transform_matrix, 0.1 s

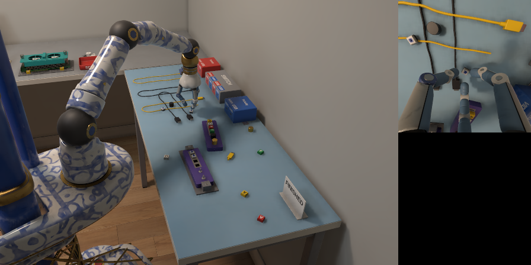R 616 144 44, 1 0 -100, 70 -71 0, 26, tips 0 -21 147, 18 10 147, -19 11 146. Base. Camera -258 -909 806, 55 63 -55, 76 -66 1
matrix: 0.710 0.704 0.006 0.616 0.704 -0.710 0.004 0.144 0.007 0.001 -1.000 0.044; gripper: 0.026; thumb: 0.000 -0.021 0.147; index: 0.018 0.010 0.147; middle: -0.019 0.011 0.146
base: 0.000 0.000 0.000

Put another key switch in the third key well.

matrix: 0.718 0.696 0.005 0.616 0.696 -0.718 0.004 0.142 0.007 0.001 -1.000 0.032; index: 0.018 0.010 0.146; middle: -0.018 0.010 0.146
